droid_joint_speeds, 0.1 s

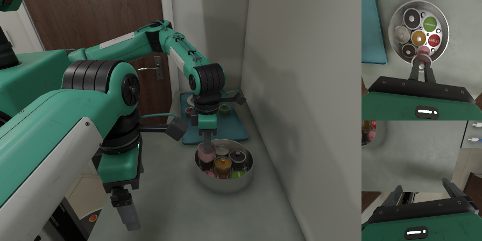R joints 108 71 -85 136 -70 101 -113, 376 -297 1077, 0 0 -100, 0 -100 0, 110. L joints 104 6 -102 86 104 -81 66, 560 -84 990, 0 1 -100, -20 -98 -1, 15. Torso joints 604. Base. Camera 455 -540 1376, 6 84 -54, 99 -12 -8

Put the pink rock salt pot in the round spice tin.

[0.01, 0.00, 0.00, 0.00, 0.01, 0.01, 0.00, 0.00, 0.00, -0.09, -0.05, -0.05, 0.02, 0.06, 0.02, 1.00, -0.004, 0.000, 0.000, 0.00]
